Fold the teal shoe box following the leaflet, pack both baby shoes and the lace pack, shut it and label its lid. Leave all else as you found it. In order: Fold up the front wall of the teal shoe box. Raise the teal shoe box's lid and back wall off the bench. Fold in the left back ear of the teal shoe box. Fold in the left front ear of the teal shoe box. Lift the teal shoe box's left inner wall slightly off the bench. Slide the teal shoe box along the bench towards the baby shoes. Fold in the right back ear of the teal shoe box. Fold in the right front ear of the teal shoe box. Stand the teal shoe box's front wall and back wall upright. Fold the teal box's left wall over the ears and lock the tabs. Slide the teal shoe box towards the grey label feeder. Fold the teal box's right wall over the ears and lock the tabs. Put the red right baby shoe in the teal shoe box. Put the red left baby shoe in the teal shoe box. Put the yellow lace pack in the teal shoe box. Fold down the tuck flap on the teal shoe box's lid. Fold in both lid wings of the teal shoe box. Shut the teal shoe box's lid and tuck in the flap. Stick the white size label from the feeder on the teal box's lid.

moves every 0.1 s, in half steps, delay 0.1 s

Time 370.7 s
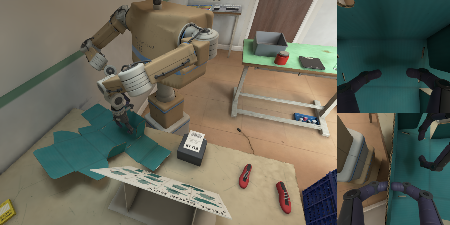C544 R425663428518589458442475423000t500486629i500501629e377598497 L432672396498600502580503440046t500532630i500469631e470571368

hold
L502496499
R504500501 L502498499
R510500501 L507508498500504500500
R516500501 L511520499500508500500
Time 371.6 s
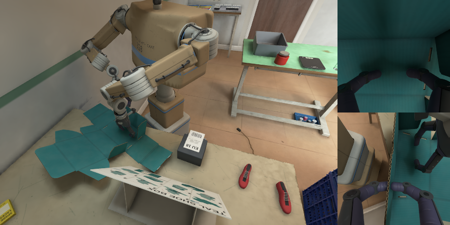C544 R428663428518589458442475423000t500486629i500501629e378599496 L434678396498600502578503437046t500532630i500469631e471576369

L502516501
L502512501
L502510501
Li500500501
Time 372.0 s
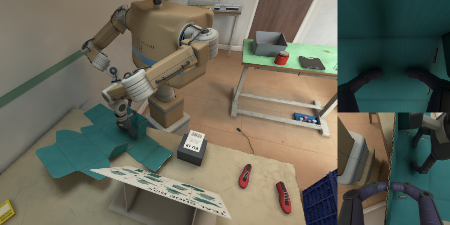C544 R429663428518589458442475423000t500486629i500501629e378599495 L434681396498600502578503437046t500532628i500469630e471578370

Lt500499503
hold
R503494503499500502500t500511494i500482486
R511470520491504510500t500504498i500493496 Lt500499504i500500502
R515444536483508514500t500499500i500501500e489482495 L502510501
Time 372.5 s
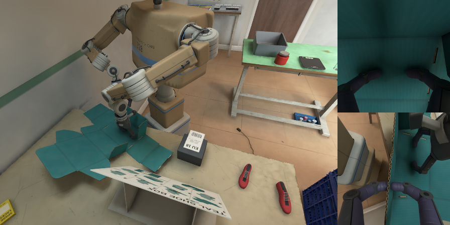C544 R429663428517589458442475423000t500486629i500501629e378599495 L434681396498600502578503437046t500532628i500469630e471578370

R489432530490508505500t500497499i500503499e472456502
R448444514506508493500t500495499i500505499 Lt500500504i500501502
R409460497523508480500t500484500i500522501
R391474487532506470500t500481506i500532507
